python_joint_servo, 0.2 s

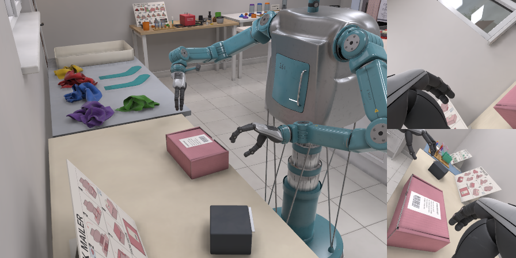R joints 39 53 -32 99 89 -64 -41, 487 -245 170, 8 14 -99, 45 88 16, 78, tips 15 0 124, 22 93 126, 5 93 125. L joints 27 50 -81 124 -67 -65 103, 418 135 141, 78 -17 -60, -59 14 -80, 67, tips 15 -6 124, 21 -88 125, 4 -88 125. Torso joints 357. Base. Camera 957 1033 718, -34 -83 -44, -92 39 -3
right.servo_j([0.674, 0.921, -0.563, 1.721, 1.551, -1.109, -0.710])
right.gripper.move(0.078)
right.move_thumb(0.015, 0.000, 0.124)
right.move_index(0.022, 0.093, 0.126)
right.move_middle(0.005, 0.093, 0.125)
left.servo_j([0.465, 0.880, -1.419, 2.160, -1.170, -1.134, 1.803])
left.gripper.move(0.067)
left.move_thumb(0.015, -0.006, 0.124)
left.move_index(0.021, -0.088, 0.125)
left.move_middle(0.004, -0.088, 0.125)
torso.move(0.357)
base.move(0.000, 0.000, 0.000)

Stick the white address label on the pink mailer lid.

right.servo_j([0.668, 0.946, -0.531, 1.685, 1.600, -1.116, -0.745])
right.move_thumb(0.015, 0.001, 0.124)
left.gripper.move(0.068)
left.move_thumb(0.015, -0.005, 0.124)
left.move_middle(0.004, -0.089, 0.125)
